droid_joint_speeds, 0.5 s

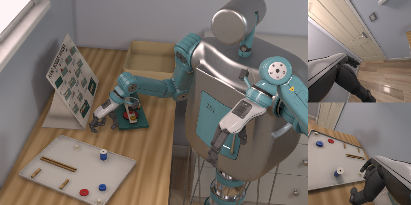R joints -19 21 27 134 24 -80 13, 327 -412 107, 0 0 -100, 95 -31 0, 36, tips 15 12 114, 15 83 116, 6 44 74. L joints 106 56 -52 116 83 -111 54, 426 267 504, 0 0 -100, -100 0 0, 96, tips 15 12 123, 21 -106 124, 4 -106 125. Torso joints 344. Base. Camera 1133 766 1188, -56 -62 -55, -76 65 5

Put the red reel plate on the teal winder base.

[0.68, -0.31, -0.76, -0.44, -0.96, -0.18, 0.55, 0.68, 0.001, 0.003, -0.006, 0.001, -0.005, -0.010, 0.001, 0.000, -0.001, 0.00, 0.00, 0.00, 0.00, 0.00, 0.00, 0.00, 0.00, 0.000, 0.000, 0.000, 0.000, 0.000, 0.000, 0.000, 0.000, 0.000, 0.000, 0.000, 0.000, 0.000]
